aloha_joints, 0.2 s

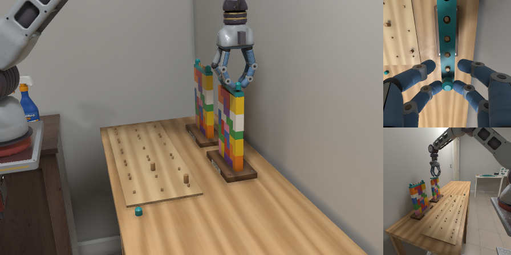R joints 18 39 69 -1 72 -17, 895 -208 1110, 0 -2 -100, 100 0 0, 31, tips 19 -24 147, 18 23 146, -18 15 148, -18 -15 148. Torso joints 453. Camera 498 -1220 1386, 24 91 -35, 96 -27 -4
[0.312, 0.673, 1.210, -0.016, 1.255, -0.305, 0.25, 0.019, -0.024, 0.147, 0.018, 0.023, 0.146, -0.018, 0.015, 0.148, -0.018, -0.015, 0.148, 0.453]

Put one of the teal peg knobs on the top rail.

[0.312, 0.675, 1.216, -0.017, 1.247, -0.305, 0.24, 0.019, -0.023, 0.147, 0.018, 0.024, 0.146, -0.018, 0.009, 0.146, -0.018, -0.009, 0.146, 0.453]
